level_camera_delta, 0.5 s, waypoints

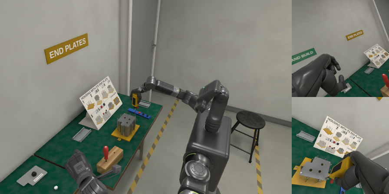R -19 865 1283, -5 100 -3, -80 -2 60, 36, tips 13 21 124, 20 71 125, 3 72 125, -13 68 121, -28 68 109. L -214 690 561, -22 75 62, 59 61 -53, 7, tips 18 -31 106, 18 -63 108, 6 -44 74, -10 -40 66, -21 -39 60. Base. Camera 1138, 4 54 84, 100 -7 0

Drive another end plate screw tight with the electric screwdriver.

R501509499500500499485t503542483i500475492m501486495r501492497l500500500 L500500501500500500500t500500500i500501500m500500500r500501499l500500500 B500500500
